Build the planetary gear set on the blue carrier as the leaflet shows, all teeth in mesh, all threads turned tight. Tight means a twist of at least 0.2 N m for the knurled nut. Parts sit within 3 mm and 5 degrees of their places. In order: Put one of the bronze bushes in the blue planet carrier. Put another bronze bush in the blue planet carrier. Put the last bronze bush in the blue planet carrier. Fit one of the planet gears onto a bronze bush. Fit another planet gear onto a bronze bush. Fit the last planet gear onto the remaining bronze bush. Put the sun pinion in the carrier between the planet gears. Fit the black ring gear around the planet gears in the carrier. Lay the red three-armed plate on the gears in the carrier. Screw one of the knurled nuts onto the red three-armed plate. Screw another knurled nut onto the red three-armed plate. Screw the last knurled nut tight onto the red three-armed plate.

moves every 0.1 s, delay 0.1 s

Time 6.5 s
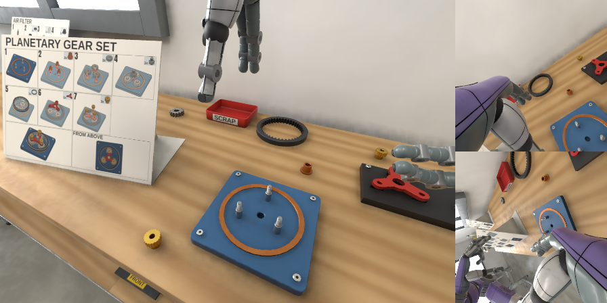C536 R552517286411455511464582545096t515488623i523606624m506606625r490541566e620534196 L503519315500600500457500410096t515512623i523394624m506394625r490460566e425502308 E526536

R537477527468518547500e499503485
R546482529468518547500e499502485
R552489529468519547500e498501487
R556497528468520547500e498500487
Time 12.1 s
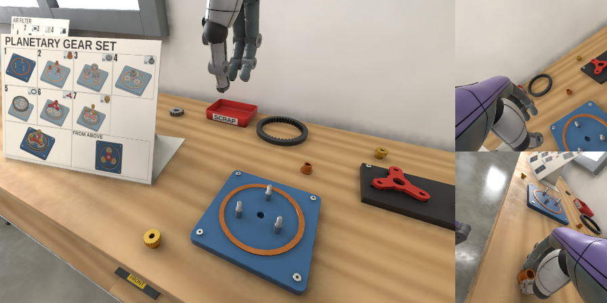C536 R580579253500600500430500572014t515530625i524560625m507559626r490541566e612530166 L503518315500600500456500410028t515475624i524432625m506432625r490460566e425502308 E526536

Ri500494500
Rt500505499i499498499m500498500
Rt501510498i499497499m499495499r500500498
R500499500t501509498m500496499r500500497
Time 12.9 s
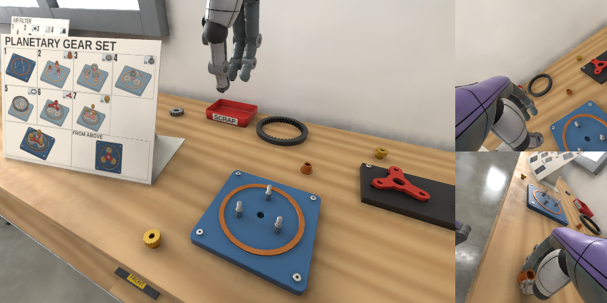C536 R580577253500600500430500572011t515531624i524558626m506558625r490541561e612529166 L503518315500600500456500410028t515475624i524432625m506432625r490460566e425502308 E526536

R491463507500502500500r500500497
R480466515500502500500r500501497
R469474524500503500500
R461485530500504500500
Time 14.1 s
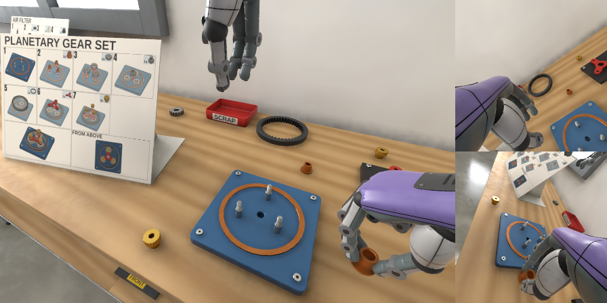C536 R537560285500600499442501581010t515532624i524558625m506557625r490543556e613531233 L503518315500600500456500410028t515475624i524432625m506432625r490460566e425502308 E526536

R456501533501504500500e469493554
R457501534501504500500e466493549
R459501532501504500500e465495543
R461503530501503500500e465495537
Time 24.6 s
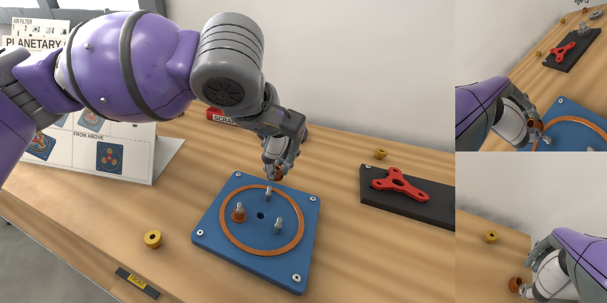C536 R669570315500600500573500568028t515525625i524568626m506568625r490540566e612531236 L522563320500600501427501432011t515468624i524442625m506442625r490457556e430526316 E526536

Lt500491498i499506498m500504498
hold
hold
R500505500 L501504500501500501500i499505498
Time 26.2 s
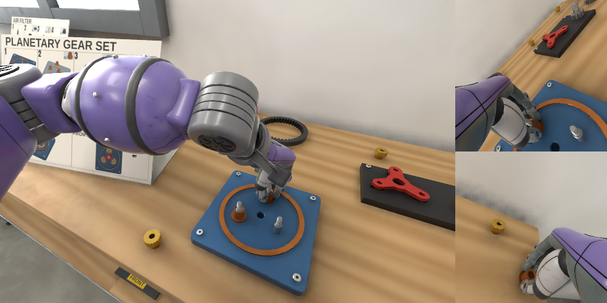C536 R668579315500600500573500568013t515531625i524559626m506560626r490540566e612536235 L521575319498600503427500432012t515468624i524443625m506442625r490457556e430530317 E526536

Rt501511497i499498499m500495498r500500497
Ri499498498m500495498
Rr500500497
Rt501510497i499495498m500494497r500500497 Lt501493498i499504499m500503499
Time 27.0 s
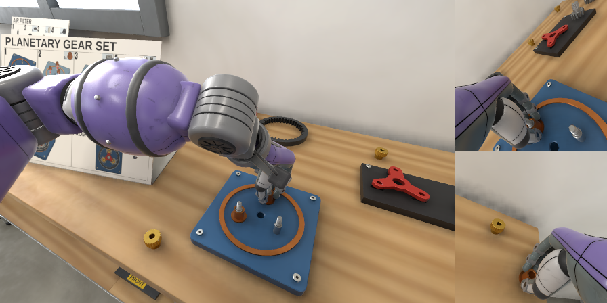C536 R668579315500600499573501568011t515533624i524558625m506560626r490540560e612535235 L521575319498600503427501431014t515470625i524441626m506440625r490457556e430530317 E526536

R494469500500498499500 L500492500t500502500i500497500m500498500
R486461499500495500500 L499484500t500505500i500493500m500494500r500501501
R472466497500493500500r500501498e509486481 L495474500500497500500t500504500i500493500m500493500r500501505
R457475496500493500500 L488467502500494500500t500502500r500502506e493481496
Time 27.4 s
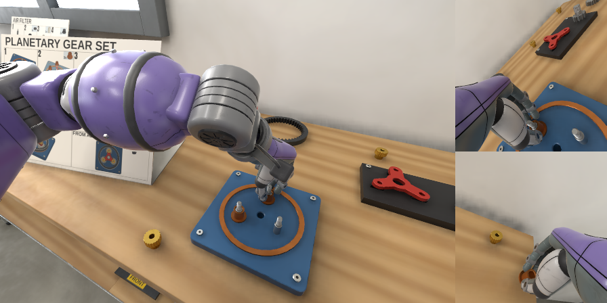C536 R664565315500600500570500571011t515533624i524558625m506560626r490541557e614530231 L521571319498600503428500431023t515474625i524436626m506436625r490458557e430527316 E526536

R447487494500492500500t501512497m499493497r500501499 L473468505500490500500i500497500r500502506
R444494494500491501500t501513496i499494498m499492496r500501499 L459474507500487500500r500501505
R442500494499491501500t501514495 L451482508499485500500
R443500495500491501500t501514496m500492497 L450487508499484500500
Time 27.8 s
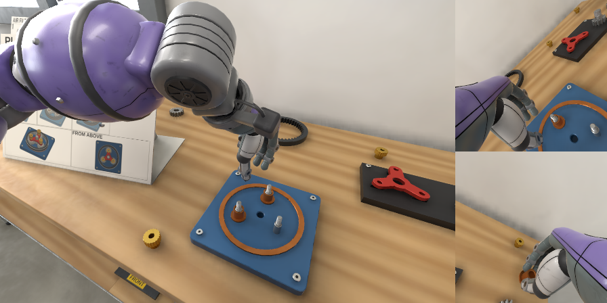C536 R643560313501600500561499579010t515534624i524558625m506560625r490543556e617530220 L508558321498600502439501420028t515475625i524432626m506432625r490460565e418523311 E526536

R442501495500490501500 L448489509499483500500r500500501
R442501495499490502500 L449490509500483500500
R442501495499490501500 L450490509500483500500
R442501496500489501500e500498500 L451490509500482500500
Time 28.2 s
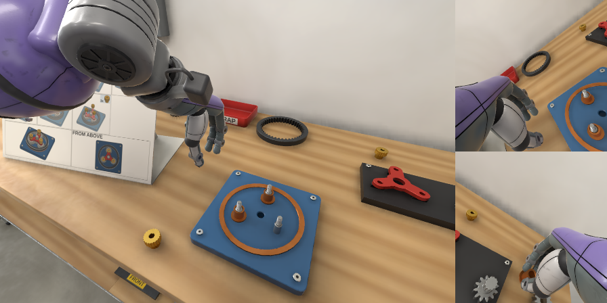C536 R619560310501600500550500587010t515534624i524558625m506560626r490543555e618531217 L487553325499600502461501408028t515475625i524432626m506432625r490460566e402524300 E526536

R443500495500489501500e499496504 L452490508499482501500
R442500495499490501500e498498509 L451490508499482501500
R442501495499490501500e497499513 L451490509500482500500
R442500495500489501500e496498515 L450490509500482500500
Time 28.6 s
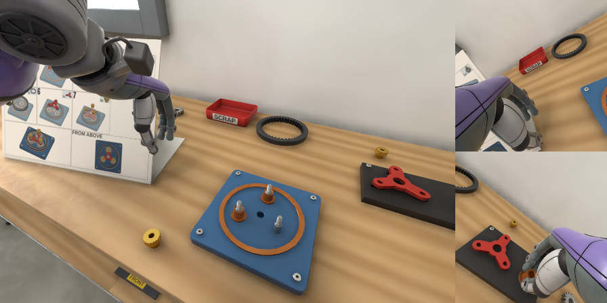C536 R594560308501600500536500593010t515534624i524558625m506560626r490543555e617530220 L466549328499600500486500401028t515475625i524432626m506432625r490460566e392527288 E526536

R442500495500489501500e495498518 L450490509500482500500
R443500495500490501500e492496523 L449490509500483500500
R444500496499490500500 L449490509500484500500
R444500495499490500500 L449490509500484500500
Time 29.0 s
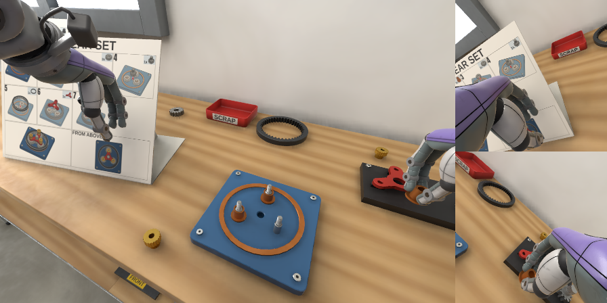C536 R570560306500600500522499598010t515534624i524558625m506560626r490543555e614528229 L445545332500600500511500401028t515475625i524432626m506432625r490460566e385530277 E526536

R444500495500491501500 L453491508500486501500
R444500495500491501500t500513495m500491496 L459492507500489501500
R444501495500491500500e479493535 L469494505500492500500e496505492
R444501495500492500500e476492536 L479496504500495500500e497504496
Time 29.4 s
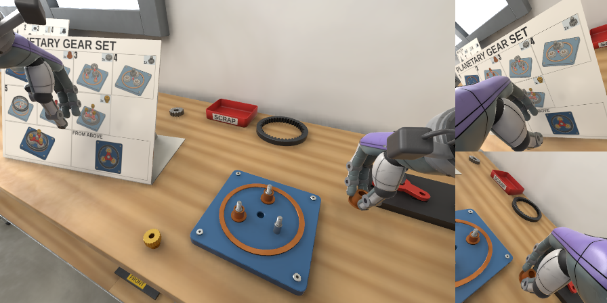C536 R546560304500600500508500600010t515534624i524558625m506560626r490543555e607527243 L426541335500600500530500404028t515475625i524432626m506432625r490460566e382532271 E526536

R447502495500493500500e474494535 L489498502500497501500e498502499
R454504496500494501500e474497530 Le499500500
R467508497499495501500
R481510499
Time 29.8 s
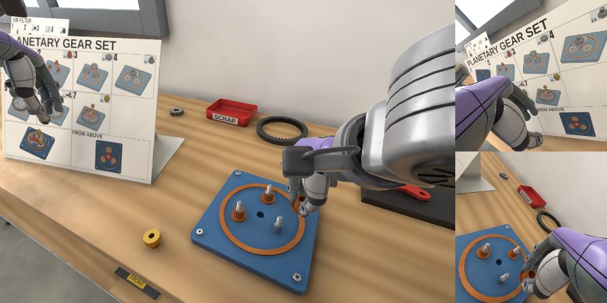C536 R525561302500600500498500600010t515534624i524558625m506560626r490543555e597525256 L422540336500600500533500406028t515475625i524432626m506432625r490460566e382532271 E526536

R491508499500499500500
hold
hold
hold
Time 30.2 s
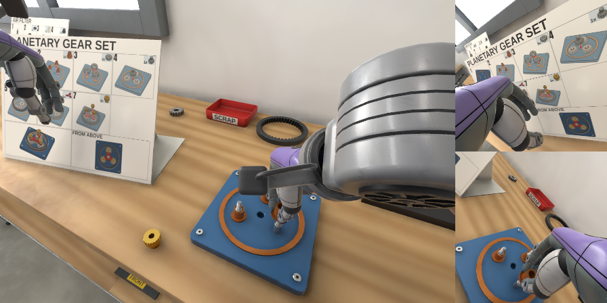C536 R522564301500600500497500600010t515534624i524558625m506560626r490543555e595526257 L422540336500600500533500406028t515475625i524432626m506432625r490460566e382532271 E526536

R501503500501500499500
R501507499502500497500
R500511499
R500513500
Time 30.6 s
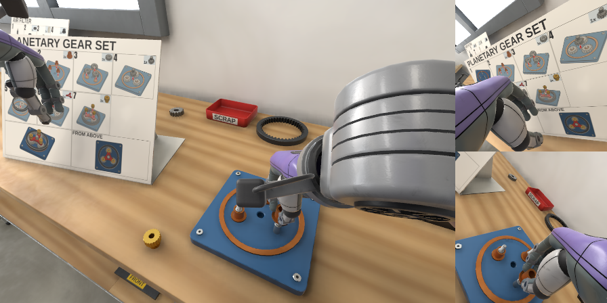C536 R522567301503600502497498600010t515534624i524558625m506560626r490543555e595527258 L422540336500600500533500406028t515475625i524432626m506432625r490460566e382532271 E526536

R500511500
R500509500
R500508500
R500509500
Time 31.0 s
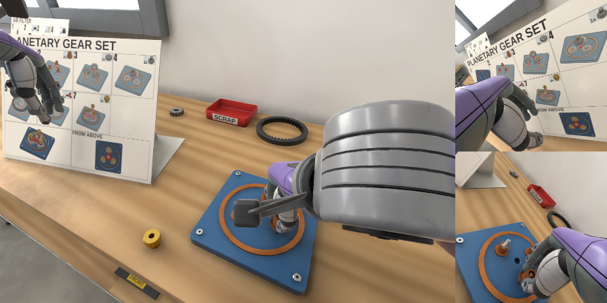C536 R522571301503600502497498600010t515534624i524558625m506560626r490543555e595530258 L422540336500600500533500406028t515475625i524432626m506432625r490460566e382532271 E526536

R500509500
R500509500
R500506500
R500504500
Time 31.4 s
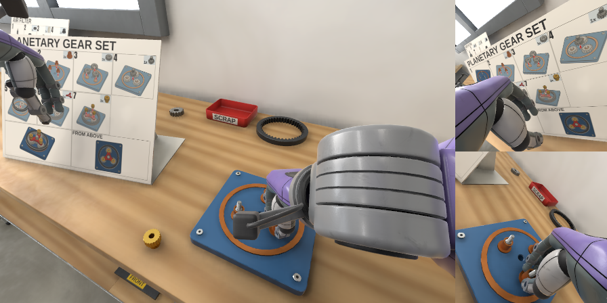C536 R522574301503600502497498600010t515534624i524558625m506560626r490543555e595532258 L422540336500600500533500406028t515475625i524432626m506432625r490460566e382532271 E526536

hold
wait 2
R500500500500499500500t500507498i499497499m500495498
Rt501500500i500499500m500499500
R500500500500499500500t500499500i500501500m500501500
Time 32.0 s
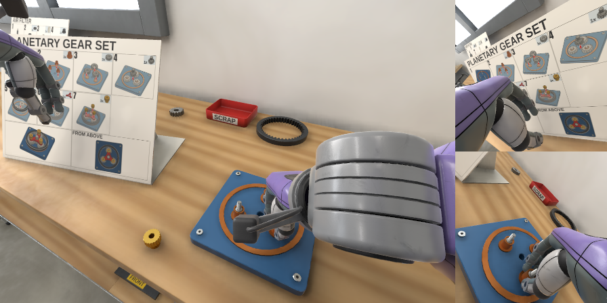C536 R522575301503600502496498600011t515533624i524558625m506560626r490543555e595533258 L422540336500600500533500406028t515475625i524432626m506432625r490460566e382532271 E526536

R500498500t500499500i500502500m500502500
R500492500t500499500i500502500m500502500
R501483500t500501500i500499500m500499500
R507473498500501500500t500495500i500505500m500505500r500500501e504481495
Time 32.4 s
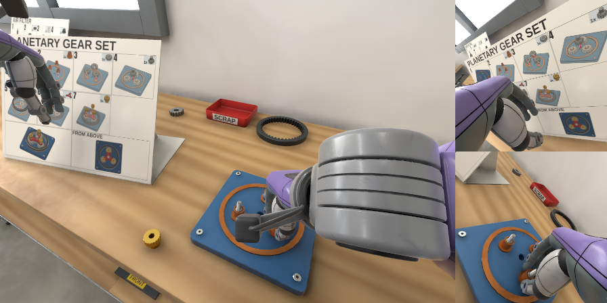C536 R522573301503600502495498600015t515531624i524561625m506563626r490543555e595531257 L422540336500600500533500406028t515475625i524432626m506432625r490460566e382532271 E526536

R516469496500502500500t500489500i500512500m500511499r500499505e512479487
R531474492500502500500t500484500i500517500m500516499e523487474
R545484488500503500500t500485500i500516500m500515500r500499505e532496461
R552493486499504500500r500499505e535503453 L500500500
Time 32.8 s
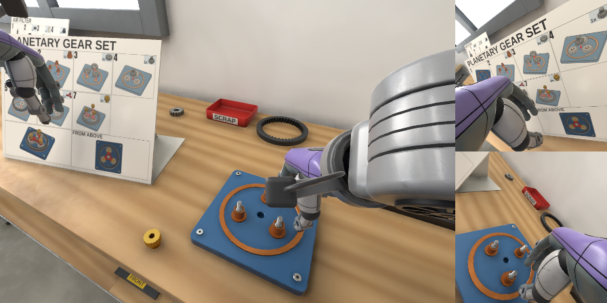C536 R531562299503600502498498600041t515519624i524575625m506576625r490542560e604525247 L422541336500600500533500406028t515475625i524432626m506432625r490460566e382533271 E526536

R553497486499505500500t500495500i500505500r500499505e531504450
R552500485500504501500
R552501483500504501500r500499502
R552500481499505500500
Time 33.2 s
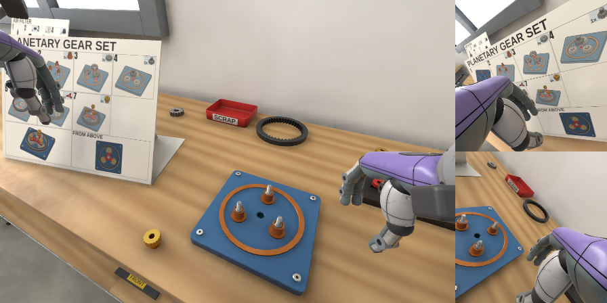C536 R554561293502600502504498600055t515512624i524582625m506582626r490541565e616528224 L422541336500600500533500406028t515475625i524432626m506432625r490460566e382532271 E526536

R550500479499505500500
R548500476500505500500
R548500473500505500500
R546500471499505500500
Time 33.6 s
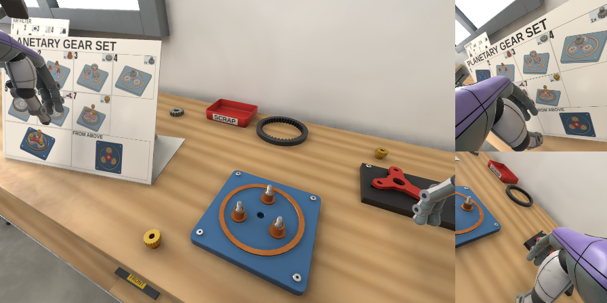C536 R575561283502600501511498599056t515511624i524582625m506582626r490540566e620531199 L422541336500600500533500406028t515475625i524432626m506432625r490460566e382532271 E526536

R545500469499505501500
R543500467499505501500
R541500465500505500500
R541501463500504500500
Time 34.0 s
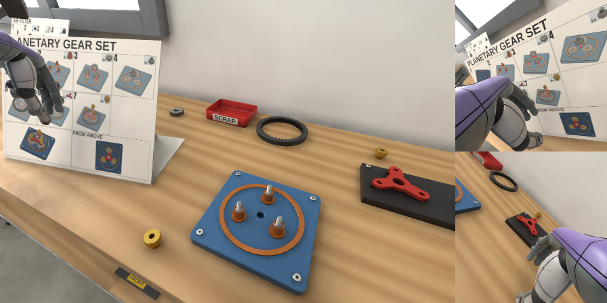C536 R593561270500600500518500598056t515511624i524582625m506582626r490540566e615530175 L422541336500600500533500406028t515475625i524432626m506432625r490460566e382532271 E526536

R540504464500504500500e479501451
R536510468499504500500
R529517475499503500500
R519520483499502500500
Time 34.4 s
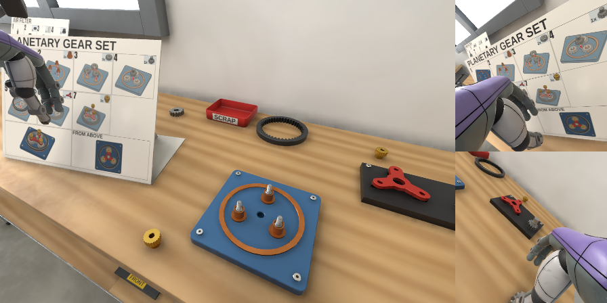C536 R609563256500600500524500597056t515511624i524582625m506582626r490540566e607530157 L422540336500600500533500406028t515475625i524432626m506432625r490460566e382532271 E526536

R508518492500502500500
R503511498
R501504500
hold
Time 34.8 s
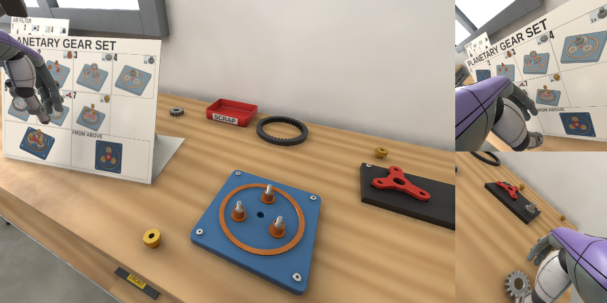C536 R613569252500600500526500597056t515511624i524582625m506582626r490540566e605530155 L422540336500600500533500406028t515475625i524432626m506432625r490460566e382532271 E526536

hold
R500505500
R499511499
R499515499
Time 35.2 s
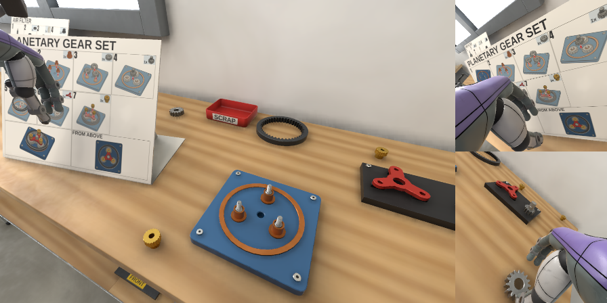C536 R613571252500600500526500597056t515511624i524582625m506582626r490540566e605530154 L422540336500600500533500406028t515475625i524432626m506432625r490460566e382532271 E526536

R499517500
R500516500
R500512500t500503500i500497500m500497500
R500508500t500505500i500495500m500495500
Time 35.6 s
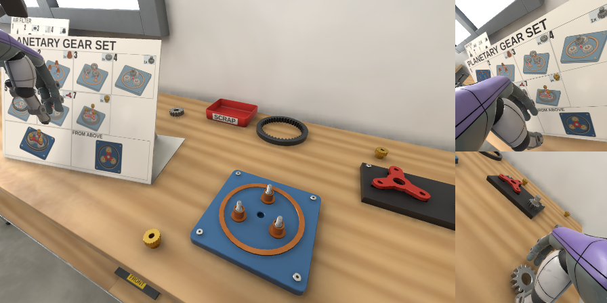C536 R613578252500600500526500597055t515512624i524582625m506582626r490540566e604529154 L422540336500600500533500406028t515475625i524432626m506432625r490460566e382532271 E526536

R500504500t500505500i500495500m500495500
R500502500t500504500i500495500m500494500
Rt500499500i500495500m500494500
Ri500495500m500494500
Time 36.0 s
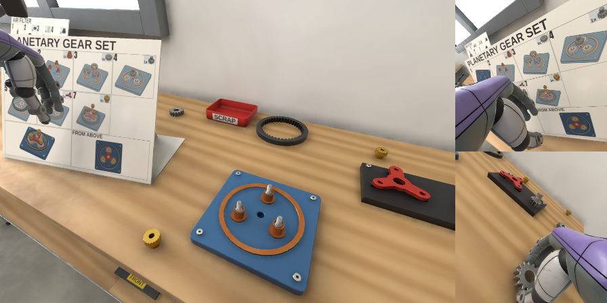C536 R613579252500600500526500597045t515516624i524576625m506576626r490540566e604529154 L422540336500600500533500406028t515475625i524432626m506432625r490460566e382532271 E526536

Rt500503500i500499500m500499499
Rt500510499i499499500m500499499r500501498
Rt501515498i499498499m500498498r500500497
Ri499496499m500496499r500500497
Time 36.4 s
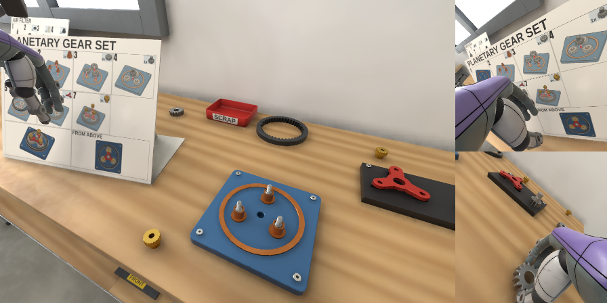C536 R613579252500600500526500597043t515516624i524575626m506574625r490541565e604529154 L422540336500600500533500406028t515475625i524432626m506432625r490460566e382532271 E526536

Ri500493499m500493499r500500497
R500499500r500500497
R500492500r500500497
R500483500r500500497
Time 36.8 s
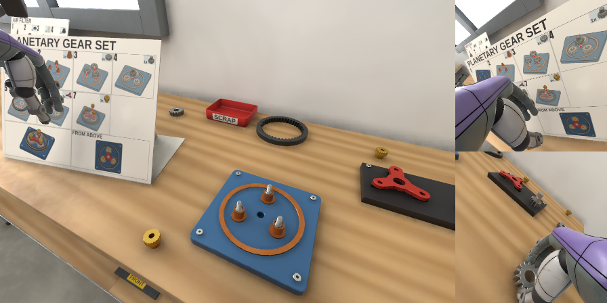C536 R613579252500600500526500597041t515518624i524575625m507573626r490540561e604529154 L422540336500600500533500406028t515475625i524432626m506432625r490460566e382532271 E526536

R497471502500498500500e503504504
R491463505500496500500r500501497
R478465512500494500500
R466473519500492501500
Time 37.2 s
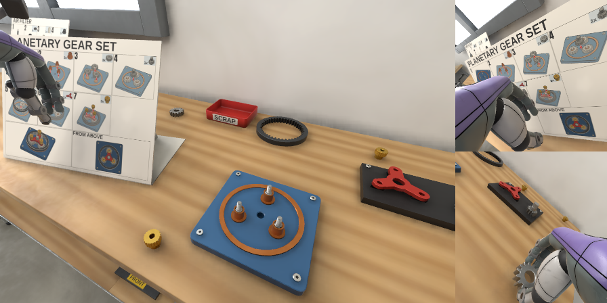C536 R610567254500600500522500598041t515517624i524574625m507573626r490541557e607530157 L422541336499600500533500406028t515475625i524432626m506432625r490460566e382533271 E526536

R458483524500491501500m499495498r500501499
R454492526500491500500
R453498526500491500500
R452499526500490500500
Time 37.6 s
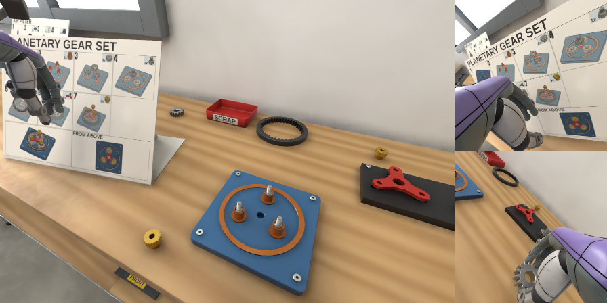C536 R592561264500600500509500600041t515517624i524574625m506573625r490542556e615530172 L422541336499600500533500406028t515475625i524432626m506432625r490460566e382532271 E526536

R452500526500490500500
R453500526500490500500
R452500527500490501500e508499560
R453499526500490501500e503496559
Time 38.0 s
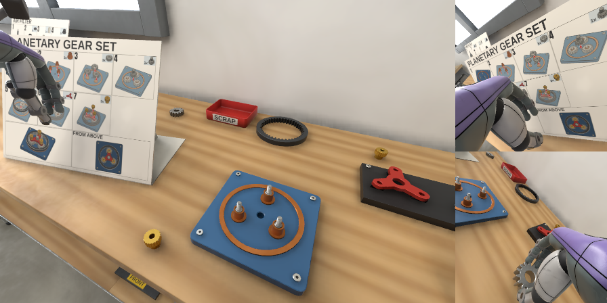C536 R572561275500600500495500600041t515517624i524574625m506573625r490542556e620530197 L422541336499600500533500406028t515475625i524432626m506432625r490460566e382533271 E526536

R453499526500490500500e498494560
R452499526501489500500
R453500526501490500500
R453500526500491501500
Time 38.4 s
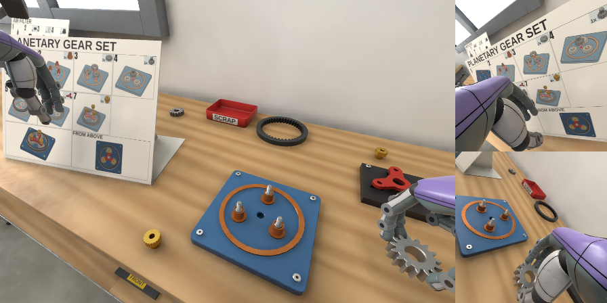C536 R552561285500600500480500598041t515517624i524574625m506573625r490542556e617529222 L422541336499600500533500406028t515475625i524432626m506432625r490460566e382532271 E526536

R452500526500491501500
R453500526501491500500e474496552
R457502523501492500500e475496543
R463504520501494500500t499512498r500501500e475499536
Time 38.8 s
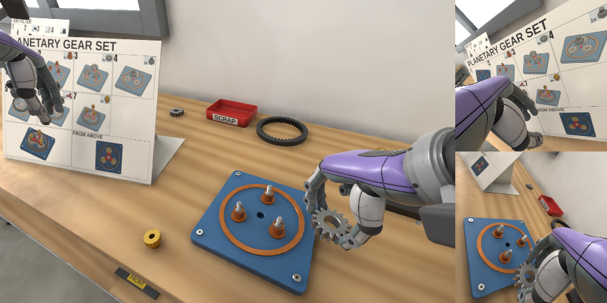C536 R532561296500600500467501595041t515517624i524574625m506573625r490542556e606527244 L422540336499600500533500406028t515475625i524432626m506432625r490460566e382532271 E526536

R473507515501496501500e481504525
R485510509500498501500e490506513
R494507503
hold
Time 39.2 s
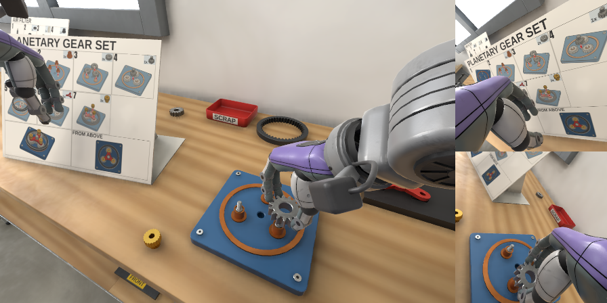C536 R522564302500600499463501593041t514518624i524574625m506574625r490543556e601528252 L422540336499600500533500406028t515475625i524432626m506432625r490460566e382532271 E526536

R500499500501499500500
hold
hold
R500504500500499501500t501511499
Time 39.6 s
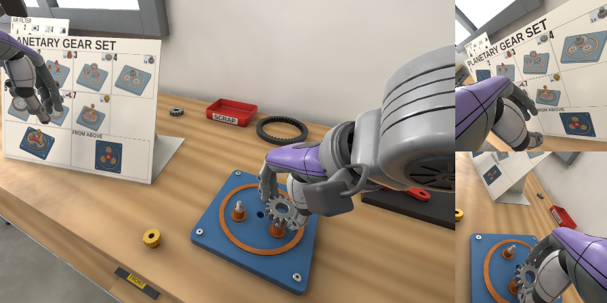C536 R522564302500600500462500592041t514518624i524574625m506574625r490543556e601529252 L422540336500600500533500406028t515475625i524432626m506432625r490460566e382532271 E526536

R501509499500498501500
R501513499499498501500
R500513500
R500510501
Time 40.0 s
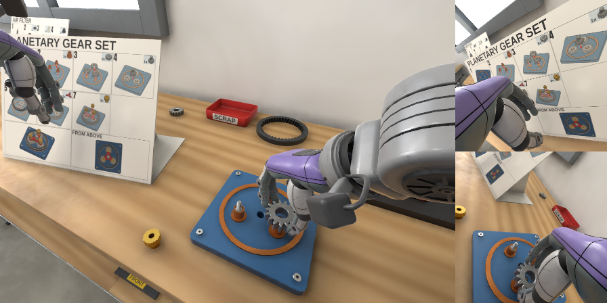C536 R522568302498600499460500591041t514517624i524574625m506573625r490543556e602532251 L422540336500600500533500406028t515475625i524432626m506432625r490460566e382532271 E526536

R500507500
R500507500
R500507500t502512498i499494499
R500507500
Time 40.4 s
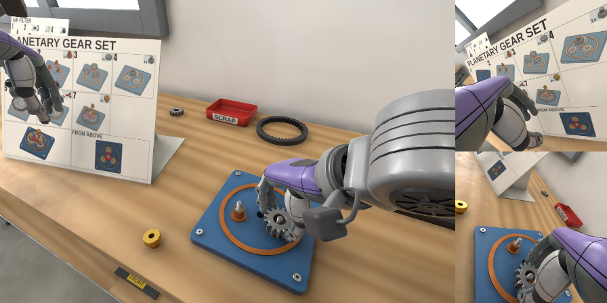C536 R522572302498600499460500592041t514517624i524574625m506573625r490543556e602534251 L422540336500600500533500406028t515475625i524432626m506432625r490460566e382532271 E526536

R500507500
R500505500
R500503500
hold
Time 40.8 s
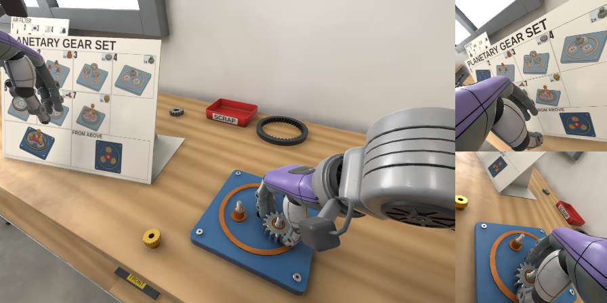C536 R522574302498600499460500592041t515518624i524574625m506573625r490543556e602536250 L422540336500600500533500406028t515475625i524432626m506432625r490460566e382532271 E526536

hold
R500501500t500509499i499495499m500497500
R500501500500499500500t500503500i500498500m500499500
Rt500499500i500501500m500501500
R500499500t500499500i500501500m500501500
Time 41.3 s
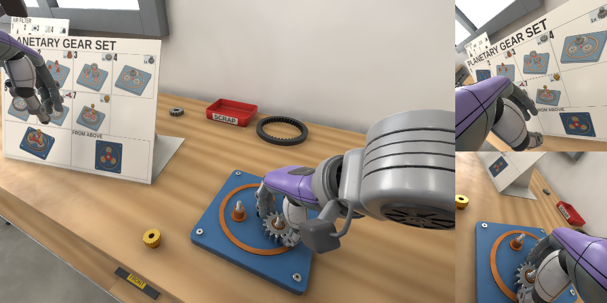C536 R522575302498600499459500591043t515516625i524575626m506574625r490543556e602536250 L422540336500600500533500406028t515475625i524432626m506432625r490460566e382532271 E526536

R500492500t500498500i500502500m500502500
R501483500t500500499i500500499m500500499
R509472500500501500500t500497500i500503500m500503500e504481495
R519468500500503500500t500495500i500506500m500507500r500498504e510478487
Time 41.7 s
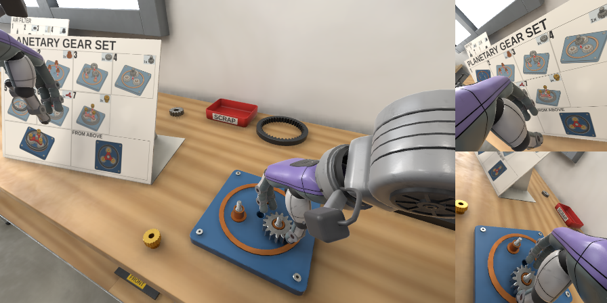C536 R523568302498600499459500591046t515515624i524577625m506576625r490543556e603532250 L422540336500600500533500406028t515475625i524432626m506432625r490460566e382532271 E526536

R535473500500505500500t500496500r500497506
R549485500500506500500r500498507
R556494501500507500500r500499505
R556499501500507499500r500500504
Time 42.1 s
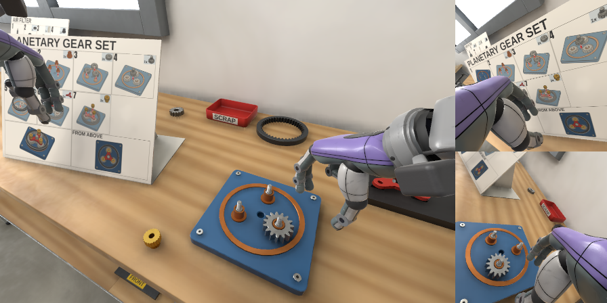C536 R542560302498600500467499594056t515511624i524582625m506582625r490540564e611529237 L422540336500600500533500406028t515475625i524432626m506432625r490460566e382532271 E526536

R556500501500508499500
R557500500500508499500e514502463
R558500500500508500500e511501465
R557500501500508500500e508502470
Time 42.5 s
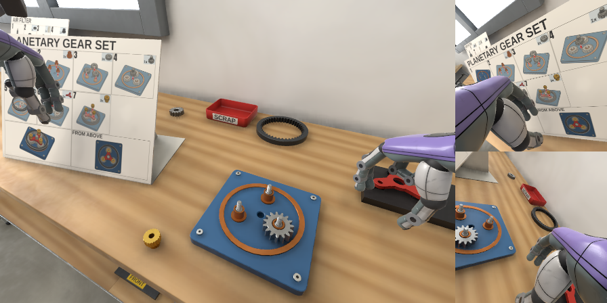C536 R566560302499600500478499598056t515511624i524582625m506582625r490540566e617531221 L422540336500600500533500406028t515475625i524432626m506432625r490460566e382532271 E526536

R556500501500509499500e506500473
R557500501500509499500
R557500500500509499500
R556501500500508500500
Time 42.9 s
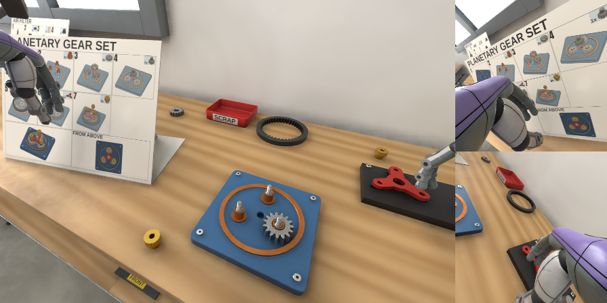C536 R590561303499600500491500600056t515511624i524582625m506582625r490540566e619531211 L422541336500600500533500406028t515475625i524432626m506432625r490460566e382532271 E526536

R555500501500508499500
R555500501500509499500
R557500500500509499500
R557500500500508499500
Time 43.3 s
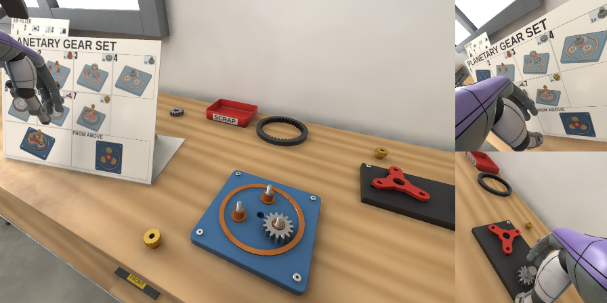C536 R614561303499600500503500600056t515511624i524582625m506582625r490540566e620532207 L422541336500600500533500406028t515475625i524432626m506432625r490460566e382532271 E526536

R557501501500507499500e500497502
R555503501500507499500
R549510501500507499500
R542517501500506499500
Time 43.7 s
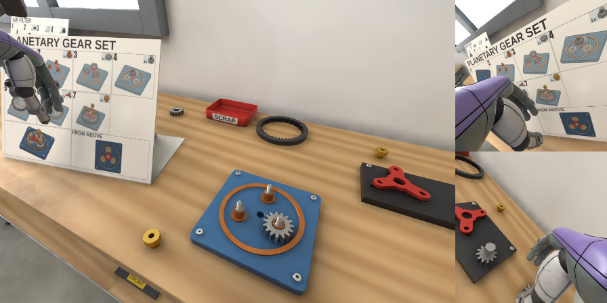C536 R637562303499600500513500599056t515511624i524582625m506582625r490540566e619532209 L422540336500600500533500406028t515475625i524432626m506432625r490460566e382532271 E526536

R527520501500504499500
R513519500
R504511500 L500500500
R501504500500501500500
